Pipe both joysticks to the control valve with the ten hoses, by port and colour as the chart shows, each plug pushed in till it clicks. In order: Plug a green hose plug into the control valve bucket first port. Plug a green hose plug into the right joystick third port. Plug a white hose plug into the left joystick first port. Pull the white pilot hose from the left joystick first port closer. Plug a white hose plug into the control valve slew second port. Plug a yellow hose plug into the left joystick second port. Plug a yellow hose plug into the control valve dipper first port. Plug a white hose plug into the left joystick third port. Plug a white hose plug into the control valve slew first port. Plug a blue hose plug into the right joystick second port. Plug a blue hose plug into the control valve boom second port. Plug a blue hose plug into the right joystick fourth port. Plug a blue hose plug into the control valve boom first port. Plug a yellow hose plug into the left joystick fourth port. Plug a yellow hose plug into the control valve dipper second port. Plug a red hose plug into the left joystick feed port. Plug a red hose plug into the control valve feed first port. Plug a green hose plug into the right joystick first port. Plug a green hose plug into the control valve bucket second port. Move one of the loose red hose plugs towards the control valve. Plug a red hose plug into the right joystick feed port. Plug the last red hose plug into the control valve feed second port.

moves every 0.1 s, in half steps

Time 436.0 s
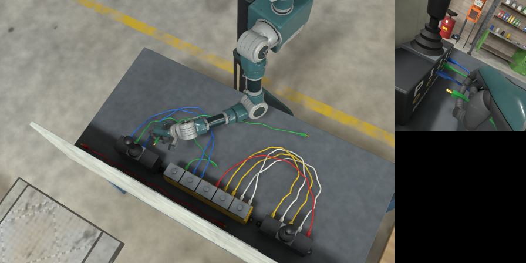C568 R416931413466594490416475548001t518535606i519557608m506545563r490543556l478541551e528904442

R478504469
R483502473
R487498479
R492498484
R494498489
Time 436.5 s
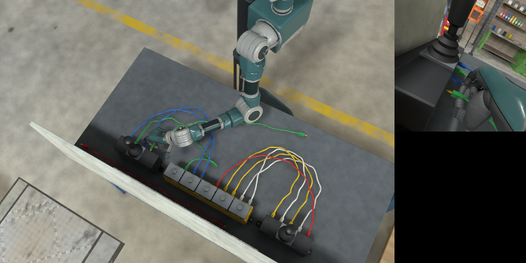C568 R412932406466594490416475548001t518535606i519557608m506545563r490543556l478541551e523903438

R495500491
R497498492
hold
R498498495
hold
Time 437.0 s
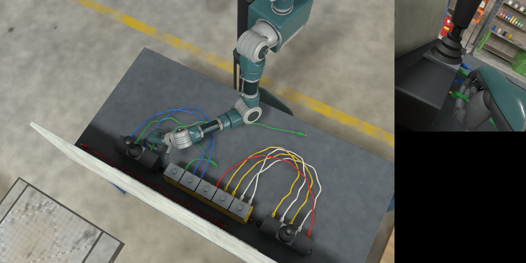C568 R411932405467594491416475548001t517535606i519557608m506545563r490543556l478541551e522903437

Rt502521487
hold
R498498495500504500500
R496498490500510500500
R495498485497514501500
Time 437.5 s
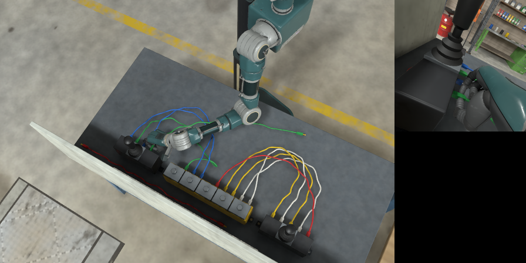C568 R410932404466594492418475552001t516535606i519557608m506545563r490543556l478541551e521902435

R495496485497514501500
R494496484500514500500
R494496482500512500500
R494494482500510500500
R495494485503508497500t508520488i506477479
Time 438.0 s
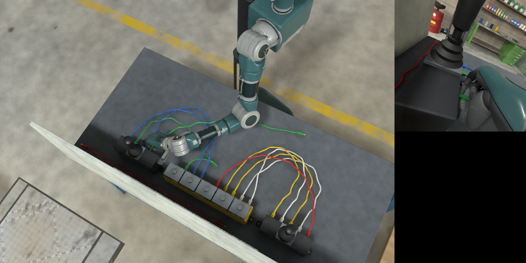C568 R410932403466594497425475561000t511536605i519557609m506545563r490543556l478541551e519899429

hold
hold
hold
hold
R502496501499490502500t508519490i505479483
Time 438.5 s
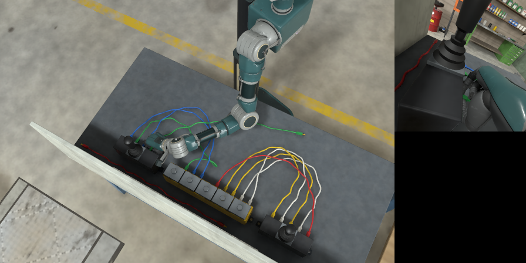C568 R409932402467594498425475561001t512536605i518557608m506545563r490543556l478541551e518898428

R505498504499480502500t504509496i502489493
R505500509498476504500t499500500i499500500
R506502511497478503500t499499500i500501500
R506502511497486501500t498498500i500502500
R504502510t499497500i500502500
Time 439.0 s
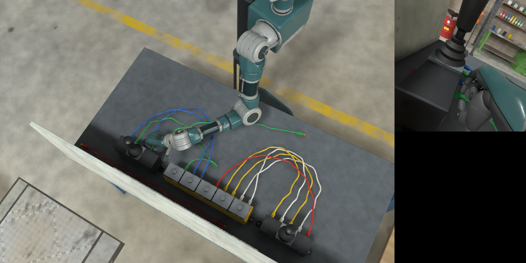C568 R410932403466594490416475548004t512534606i518560609m506545563r490543556l478541551e521902435

R503500508t499496500i500503499
R506498507t502491501i499509499m500499505r500499502l500499501
R510488508t504494501i499507499m500498507r500498506l501498505
R511478511t504498501i499504500m500498508r500500505l500499504
R516460518t503501500m500500506r500499503l500499503
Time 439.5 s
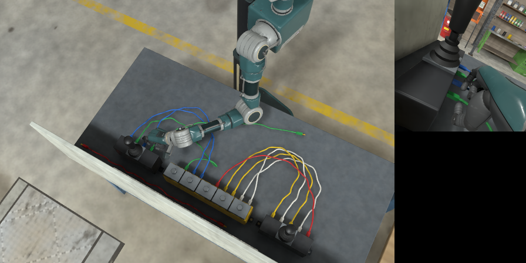C568 R412929406466594490416475548013t516527607i517567608m506543571r490541561l478540555e523902436

R526450522500498500500i500499500m500501504r500500502l500500502e513504510
R539452521499490497500
R549462517498480495500t501500500r500500502l501500502
R559476510496470494500m500500501r500500502
R563488505497466492500l500500502
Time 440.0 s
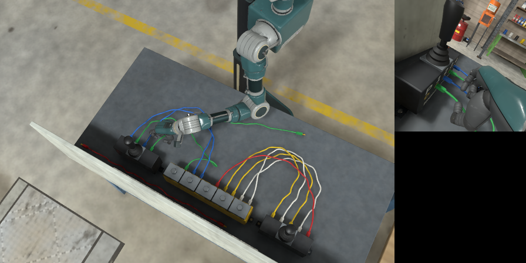C568 R424919409472594483408479534013t517527607i517567608m506544574r490541564l479539558e531904443

R566494502497464492500r500500502
R567494500497462492500e536504548
R566494502498462490500r500499501e543498527
R566494502498462490500e547492507
R567496500499462491500e548490501
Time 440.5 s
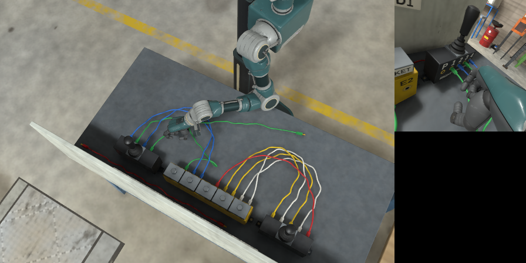C568 R442918409487596474401487501013t517527607i517567608m506543574r490540566l478540559e542905453

R566494502499464491500e543490496
R562494502499468491500e542486487
R556496502500476494500e541484480
R534498501502486496500e526488485
Re506496492
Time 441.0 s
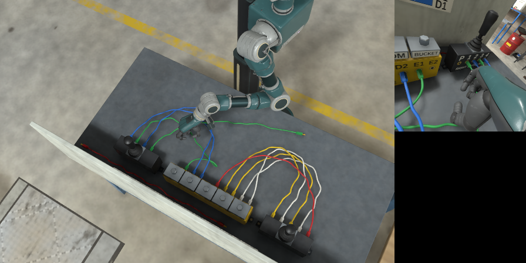C568 R456916409498596473403492479013t517527607i517567608m506543574r490540566l478540559e554901450

hold
hold
hold
B492497501
B479493502
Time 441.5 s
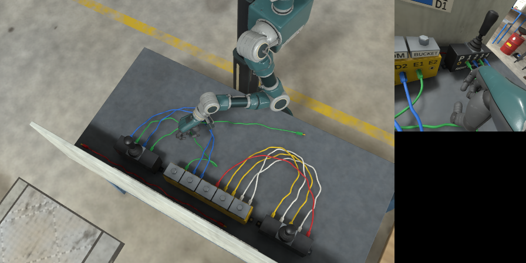C568 R455916409498596473403492479013t517527607i517567608m506543574r490540566l478540559e553901450

B470490502
R492500508498500499500 B472491502
B484495501
hold
hold
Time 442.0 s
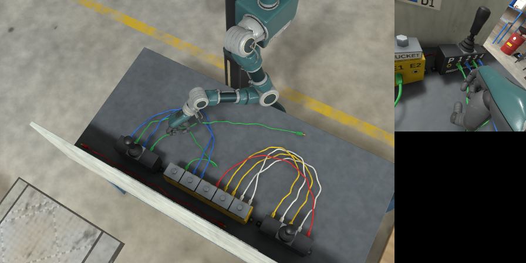C568 R445916414498596472403492479013t517527607i517567608m506543574r490540566l478540559e543901456

hold
R497500501
hold
hold
hold
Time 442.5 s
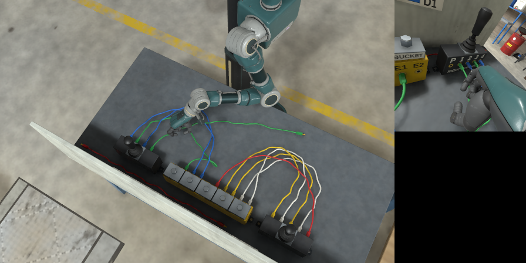C568 R446916414498596473403492479013t517527607i517567608m506543574r490540566l478540559e544901455

hold
R502486505e502494479
R505474509e506488459
R511468515e511486455
R516472524e514484461
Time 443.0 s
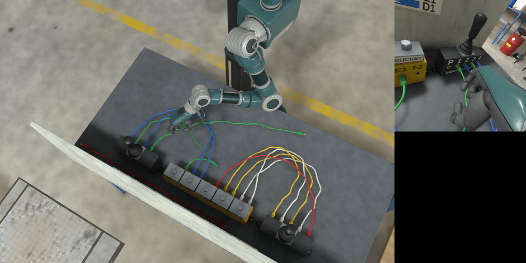C568 R447911416498596472403492479013t517527607i517567608m506543574r490540566l478540559e545899449

R513492525e520482467
R509514519e522482474
R504516510e515488485
R503508503e505496493
hold
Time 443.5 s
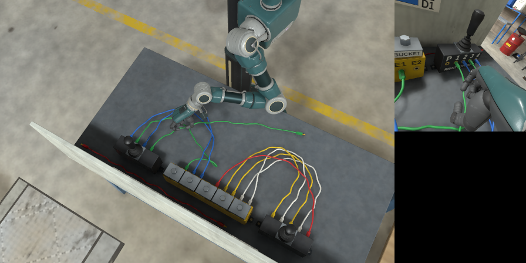C568 R449913419498596473403492478013t517527607i517567608m506543574r490540566l478540559e550896444

R501500503
hold
R502496501
R502492490498498499500
R505488478496494500500e493502501
R508482464494490500500e491506507
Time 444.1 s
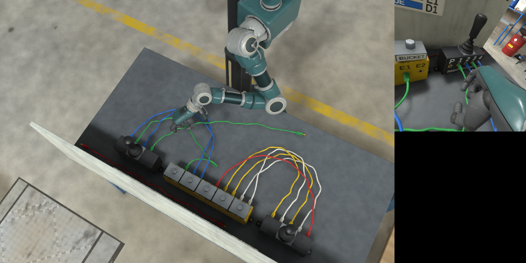C568 R450911415499596471403491476013t517527607i517567608m506543574r490540566l478540559e549896444

R513474453494488500500e489506506
R518468442491484501500e487508501
R526464433489482500500e486508503
R536458424489478500500e483510504
R547452420490476498500e481510505
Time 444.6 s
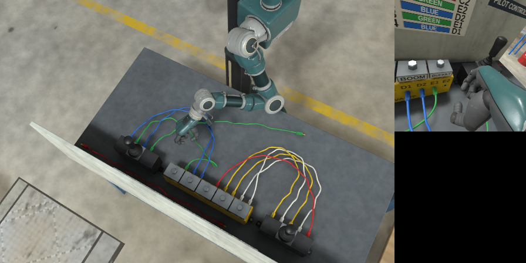C568 R457902397505593464409489461013t517527607i517567608m506543574r490540566l478540559e546898445

R558452420490472498500e478510506
R570452421490470498500e477510508
R585452423493466497500e476510510
R598454428495464496500e475510509
R609458437495464496500e475510509
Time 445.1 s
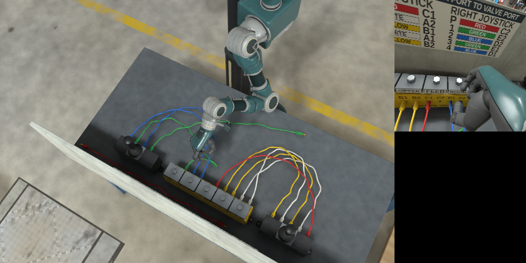C568 R477891378516591462421489439013t517527607i517567608m506543574r490540566l478540559e541900448

R618464448499464497500e474512511
R622470458502464496500e472512510
R618478467503470497500e466510509
R608488476505478498500e460512512
R599498481505486498500e454512511
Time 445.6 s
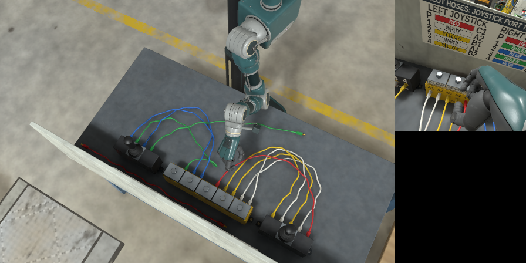C568 R508884368527591470441492420013t517527607i517567608m506543574r490540566l478540559e533903451

R594508488507490499500e452510510
R590516497506492500500e451508512
R586522506508494501500e453508513
R581528515507496503500e454506511
R574532520507496503500e459506511
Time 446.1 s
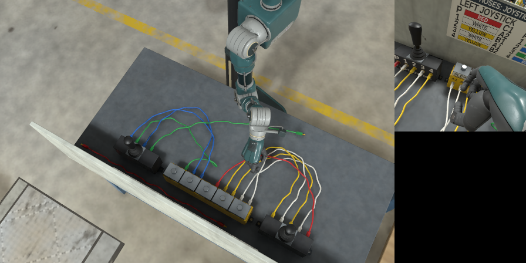C568 R533890368527594479446497416013t517527607i517567608m506543574r490540566l478540559e521906454

R567536526507496503500e463504510
R559536529507496503500e465502511
R550534530505496504500e467502510
R541532530505498504500e473502508
R534530527e478500506
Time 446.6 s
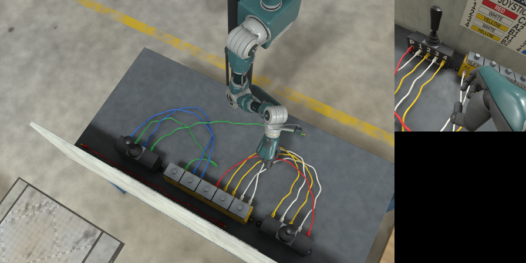C568 R547899376523596485448499415013t517527607i517567608m506543574r490540566l478540559e512906457

R527524524504498502500e482500506
R517516520504498502500e488498503
R511510515e490498502
hold
hold
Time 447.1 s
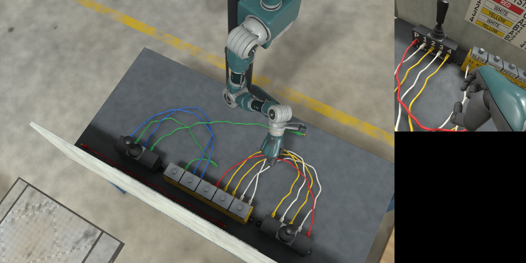C568 R550903379523597487448500414013t517527607i517567608m506543574r490540566l478540559e509906458

R501498503
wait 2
R507508514499496502500e480498500
R515518526499494502500e459496500
R522528540500492500500e444494505
R530536552500490500500e453494519
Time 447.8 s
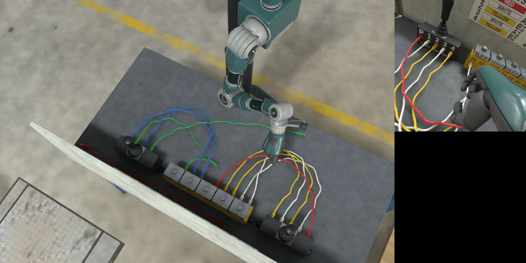C568 R552906382522597487451500413013t517527607i517567608m506543574r490540566l478540559e502906458

R536542563500490500500e466498534
R540542569500490500500e470498531
R541538572500490500500e473496523
R541536572500490500500e481498529
R542538570501490498500e489498532
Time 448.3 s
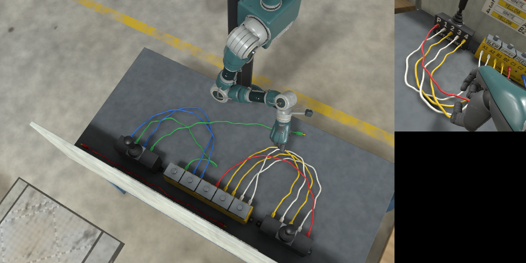C568 R563917401523597489460499408013t517527607i517567608m506543574r490540566l478540559e495905466

R541544567501488498500e483496519
R536550563500488500500e479494509
R533556560500490500500e484496513
R530556552502490501500
R526552546502490501500
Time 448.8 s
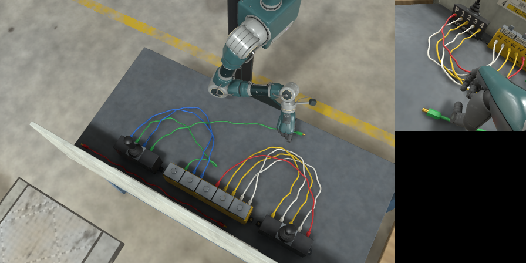C568 R573930417524597492469500405013t517527607i517567608m506543574r490540566l478540559e492904471

R520538535500490500500
R512526523500492500500
R506512511
hold
R502500501
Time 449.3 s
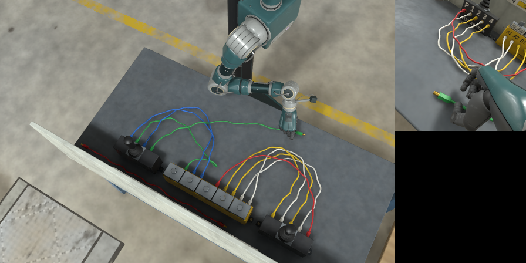C568 R576937423524597493474500403013t517527607i517567608m506543574r490540566l478540559e491904473

hold
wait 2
R514504502e503500477
R525510502499500497500e511502463
R526518500e514504473
R521524502e513504490
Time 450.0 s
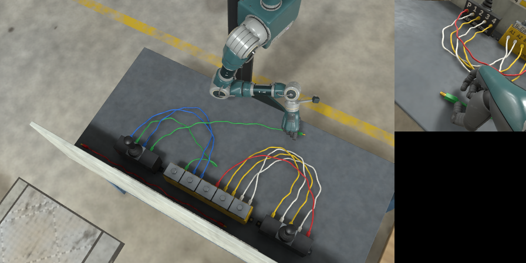C568 R579938422525597493474500404013t517527607i517567608m506543574r490540566l478540559e493904468

R514524504
R507522503
R501514503
R499506502
hold
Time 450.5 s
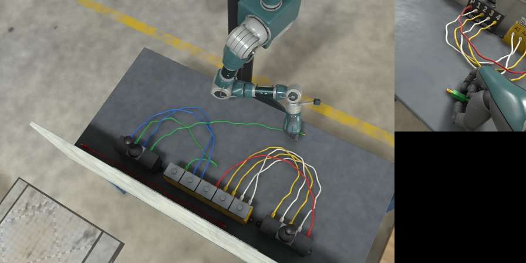C568 R581943423525597493474500403013t517527607i517567608m506543574r490540566l478540559e494905468

hold
hold
R503502503
R503504503
R504506502
R502508501
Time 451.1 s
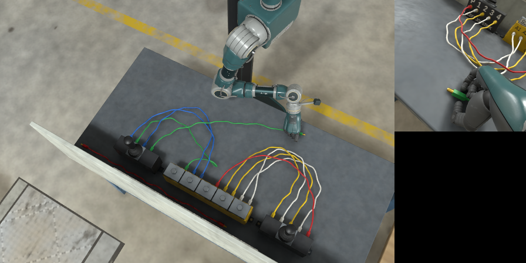C568 R582944423525596493474500403013t517528606i517567608m506543574r490540566l478540559e494905469

R501500503
hold
R502500501
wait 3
R502500501500502500500t500504500i500495500
R502500501502502501500t500505500
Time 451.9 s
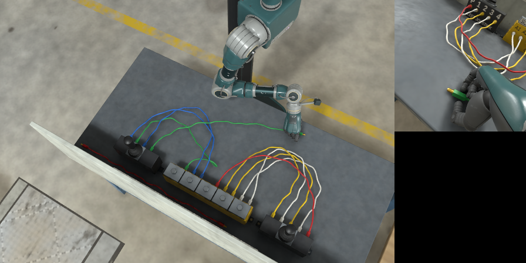C568 R582944423525597493473500404010t517529606i518564608m506543574r490540566l478540559e495905469

Ri500495500
R499500502504500500500i501495500
Ri501495500
Rt500502500i501495500
Rt501502499i501496498
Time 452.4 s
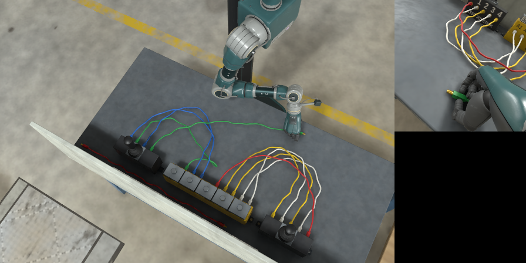C568 R582944423525597496473503404004t517532607i519558609m506543574r490540566l478540559e495905469

Rt502512493i502488492m500500497r500501498l501500498
Rt503520487i504481486r500500497
Rt503522486i505481486m500500497l501500497
Rt502522488i504481488m500500497r500500497
Rt501517492i503484492m500500497r500500497l501500498
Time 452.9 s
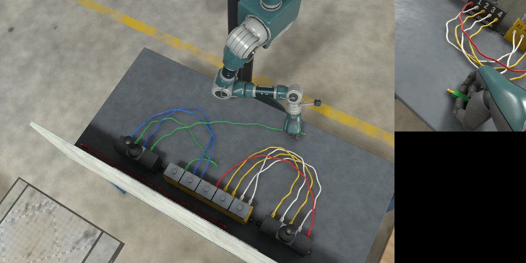C568 R582944423525597496473503404000t518535605i519557606m506544570r491540563l479540556e495905469

Rt501512494i503488494m500500497l500500498
Rt501509495i502490495m500500497r500500497l500500498
Rt502510495m500500497l500500498
Rm500500497r500501497l500501498
Rm500500497
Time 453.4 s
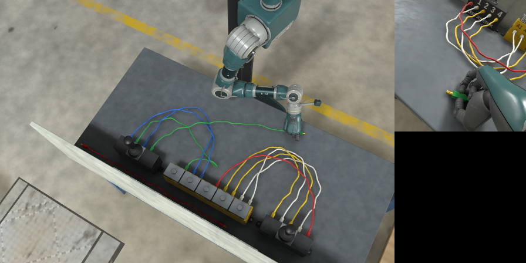C568 R582944423525597496473503404001t517534606i520557607m507544565r491540558l479540553e495905469

Rt501505498i500495498m500500499r500500499
Rt500500499i499500500m500500502r500499501l500499501
Rt500499500i500501500
Rt500498500i500501500r500500501
Rt500498500i500501499
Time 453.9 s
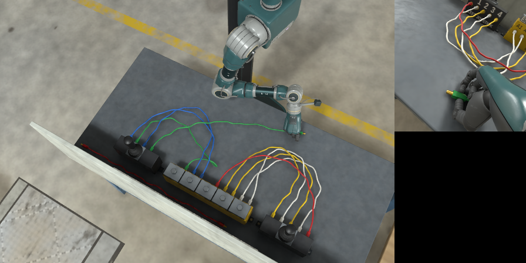C568 R582944423525597496473503404004t517532606i520559608m506544566r491540559l479540553e495905469

Rt500497500i499503500
Rt500496500i499504500
Rt500498500i500502500
Rt500501500i500502500m500500502r500500502l500500502
hold
Rt500501500i499501500m500500504r499500503l500500503
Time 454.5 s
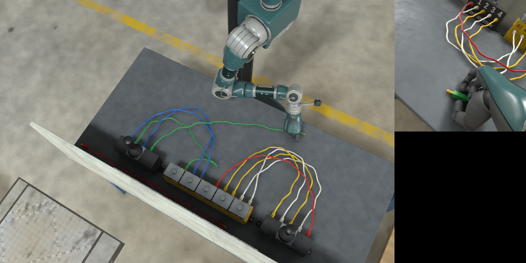C568 R582944423525597496473503404008t517530606i519563608m506544568r491540560l478539555e495905469

R499498502m500500504r499500503
R499496502r500500503
Rm500500503r500500502l500500502
Rr500500502
R502500501m500500502r500500502
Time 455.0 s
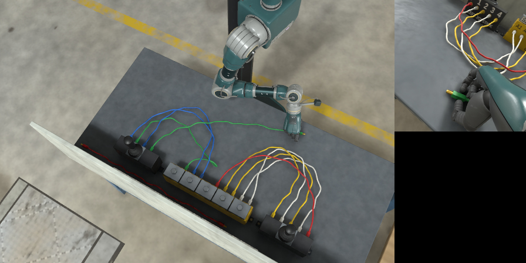C568 R582943423525597496473503404008t517530606i518563608m506543573r490540565l478539558e495905469

Rl501500502
Rt500505500i500495500
hold
Ri500495500
Rt500498500i500499500
Rt501508495i502491495m500500499r500501499l500500498
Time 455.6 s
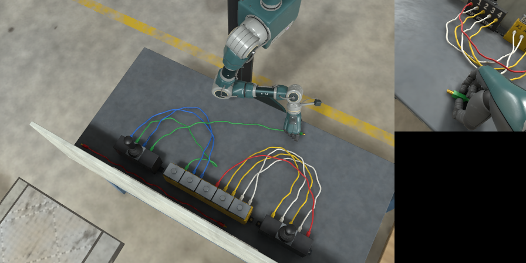C568 R582943423525597496473503404003t517533607i518560608m507543574r490540566l479539560e495905469

Rt503517489i504483488m500500497r500500497
Rt503523486i504480485l500500497
Ri504480486m500500497r500500497
Rt502522486i505478485m500500497r500500497l501501498
Rm500500497r500500497l501501498
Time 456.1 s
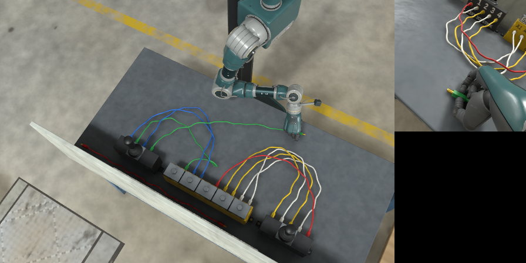C568 R582943423525597496473503404000t518535606i519558607m507544570r490540562l479540556e495905469

R501502503m500500497r500500497l501501498
hold
Rm500500497r500501497l500500498
hold
Rm500500497l500500498
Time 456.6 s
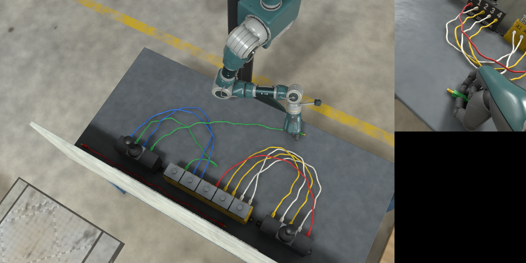C568 R582943423525597495473502404000t518536606i518558608m507544565r491541558l479541553e495905469

hold
Rm500501498r499501499l500501498
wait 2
R499496502r500502499
R499488502500502500500
R496472500501510498500e504500486
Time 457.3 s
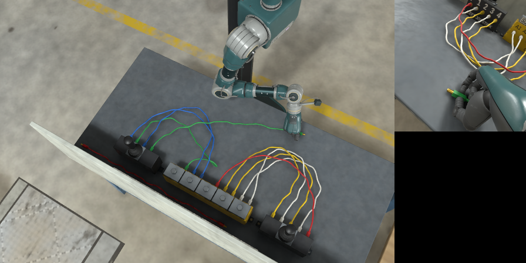C568 R581942423525597496473503404001t518536606i518558608m507545563r490543556l478542551e495905469

R491456501503518499500e507502477
R477444499503526499500e510502491
R460438498503532497500e506502511
R434442496503536497500e490498519
R414452492504536500500i505478482e472492521
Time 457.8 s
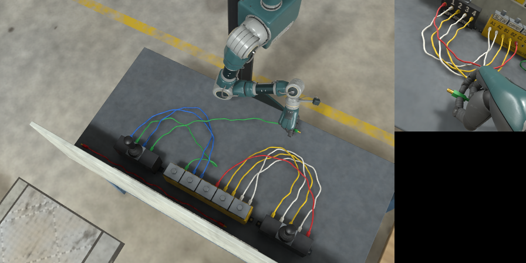C568 R575930422526596493453506412000t518536606i518558608m507545563r490543556l478542551e496905469

R401464488503534499500e458488523
R399474488503534497500e455486540
R396482489503536497500e456484547
R396486489503536499500
R397488487503534499500
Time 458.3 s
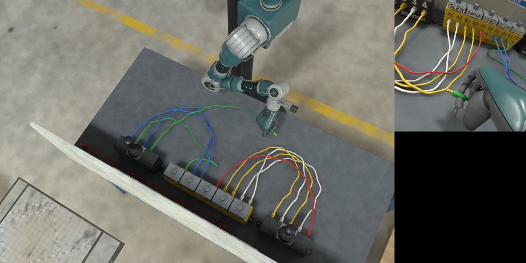C568 R548922418525596488428510432000t518536606i519558608m507545563r490543556l478542551e484901478

R397490487501534498500e451472534
R397494487501536498500e446468525
R397496487502534496500e453470528
R397498487502534496500e466474535
R399498488501534498500e465472531
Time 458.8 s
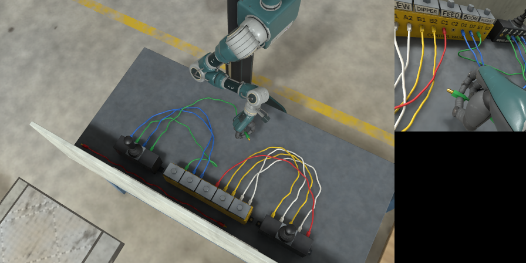C568 R517920413523596482409515461000t518536606i519558608m507545563r490543556l478542551e472893487

R399498488501534498500e457466519
R397500487502536496500e463468517
R396500484502536496500e480478522
R398498485499534497500e477476514
R399498488499534497500e467472506
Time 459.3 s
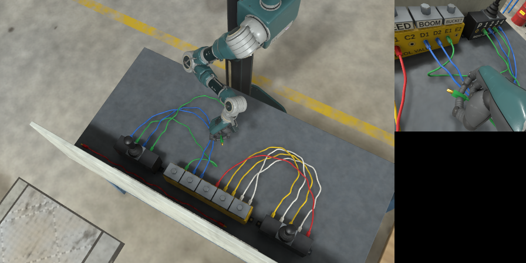C568 R489920409520595476402519492000t518536606i519558608m507545563r490543556l478542551e464886493

R398498485499534497500e478480501
R399500483500536496500e494492500
R401506482500536496500e499500493
R409516479499534497500
R419526475499534497500
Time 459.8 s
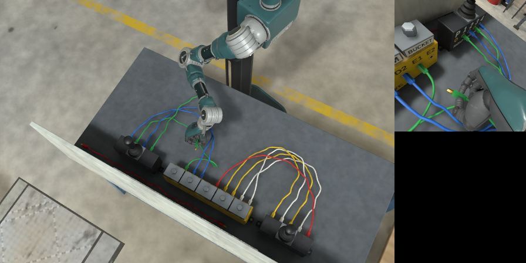C568 R462922403515594470405523523000t518536606i519558608m507545563r490543556l478542551e461884492

R440534473499534497500
R461536475499534497500
R478532480498530499500e515520465
R490524487498524499500t501521487i505477481e512514472
R498512495498514499500
